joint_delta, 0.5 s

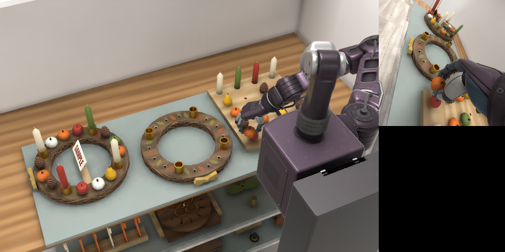R joints 93 51 -112 138 -131 47 -134, 366 -53 980, 0 0 -100, 57 82 0, 29, tips 13 18 104, 20 60 105, 6 60 105, -8 35 48, -18 35 43. Torso joints 720. Base. Camera -514 516 2074, 64 -27 -72, -40 -92 -1

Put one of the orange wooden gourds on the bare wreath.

R486246534407534490494485t502522494i498488497m500491497r500500500l500500500 T498 B500500500
